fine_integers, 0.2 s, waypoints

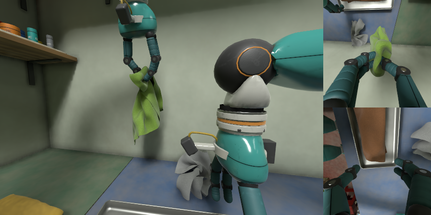R 383 -60 912, 0 0 -100, 100 4 0, 79, tips 0 -49 146, 12 48 147, -12 47 147. L 504 128 1166, 35 -1 -94, 0 100 -1, 0, tips 0 9 147, 12 -9 148, -12 -8 147. Base. Head 11 6. Camera 198 18 1108, 98 20 -10, 20 -98 0
38308,-6035,91178,21806,22588,-39,7897,0,-4856,14553,1152,4753,14679,-1151,4748,14674,50376,12841,116611,53,27844,-92,25,0,879,14701,1151,-883,14827,-1152,-828,14749,0,0,0,1998,998

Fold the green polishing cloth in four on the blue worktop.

38318,-6028,91209,21806,22589,-39,7934,0,-4939,14528,1151,4756,14685,-1152,4785,14673,50377,12842,116617,54,27841,-90,0,0,-1560,13358,1151,1086,13860,-1152,966,13897,0,-3,0,1997,1000
